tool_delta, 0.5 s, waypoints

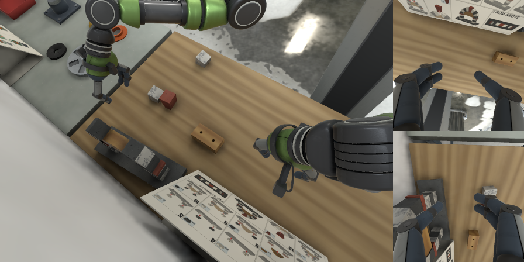R -320 564 407, -11 99 -2, 49 8 87, 57, tips 0 -38 146, 12 36 146, -12 37 146. L 124 508 147, 7 99 9, -86 1 50, 60, tips 0 39 145, 12 -38 146, -12 -38 147. Base. Camera 739, -12 91 41, 99 13 0

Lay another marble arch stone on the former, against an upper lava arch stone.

R467613595492490500501t500500500i500500500m500500500 L500500500500500500499t500500500i500500500m500500500 B500500500
